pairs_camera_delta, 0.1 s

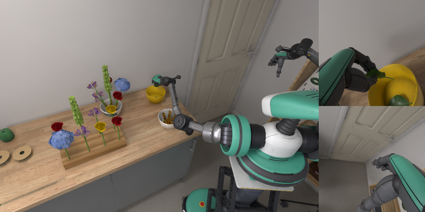R 670 -214 1149, -5 72 69, 4 -69 72, 96, tips 15 -12 123, 21 106 124, 4 106 125, -13 107 122, -28 104 102. L -18 -167 1530, -25 46 85, 51 81 -29, 1, tips 14 -42 123, 23 -57 125, 7 -59 125, -10 -43 56, -22 -42 51. Base. Camera 1091, 5 -72 -69

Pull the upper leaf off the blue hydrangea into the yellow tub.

R: position x=+0 y=+0 z=+0 | L: position x=-1 y=+7 z=+7 grip=-1 thumb thumb_x=+5 thumb_y=-19 thumb_z=-8 index index_x=-3 index_y=+14 index_z=-6 middle middle_x=-1 middle_y=+8 middle_z=-4 ring ring_x=+0 ring_y=+0 ring_z=+0 little little_x=+1 little_y=+1 little_z=+1 | base forward=+0 left=+0 turn_left=+0.0
